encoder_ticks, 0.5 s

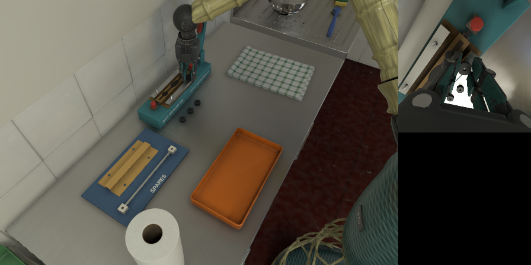R joints 142 44 18 94 -53 -63 -78, 760 -472 93, 0 0 -100, -99 -10 0, 21. Torso joints 608. Base. Camera 520 365 832, 15 -60 -78, -97 -23 -1
3660,2547,2253,3114,1444,1330,1159,21,608,0,0,2048

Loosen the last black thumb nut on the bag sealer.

3678,2502,2191,3114,1511,1372,1449,37,608,0,0,2048
